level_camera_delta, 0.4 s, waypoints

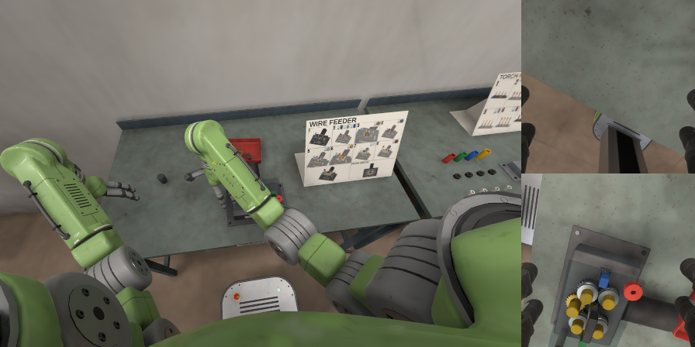R -133 627 335, 0 100 0, -45 0 89, 119, tips 18 -67 147, 18 69 147, -18 69 147, -18 -69 147. L -472 604 253, 0 100 0, 80 0 61, 126, tips 18 74 147, 18 -74 147, -18 -74 147, -18 74 147. Base. Head -8 58. Camera 830, 0 85 53, 100 0 0

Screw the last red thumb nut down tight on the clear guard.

R474478469500472500507t501493500i500505500m500505500r500494500 L500500500500500500500 B500500500 E499499
